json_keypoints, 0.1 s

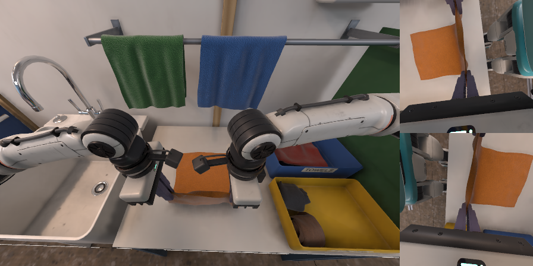R 293 -98 954, 0 -7 -100, 100 -3 0, 4. L 300 91 954, 0 -18 -98, -100 3 0, 4. Base. Head 0 45. Camera 151 0 1357, 71 0 -71, 0 -100 0
{"right": {"points": [293.4, -89.2, 1073.9, 281.4, -97.3, 954.1, 305.6, -98.0, 954.2]}, "left": {"points": [299.7, 112.4, 1071.8, 287.4, 91.1, 953.7, 311.9, 90.4, 953.8]}, "base": [0.0, 0.0, 0.000], "head": [0.000, 0.787]}

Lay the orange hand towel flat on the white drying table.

{"right": {"points": [299.2, -91.4, 1063.8, 284.0, -98.4, 944.6, 304.0, -99.1, 943.7]}, "left": {"points": [305.6, 108.9, 1062.2, 288.7, 90.8, 944.2, 311.6, 90.0, 943.3]}, "head": [0.002, 0.787]}
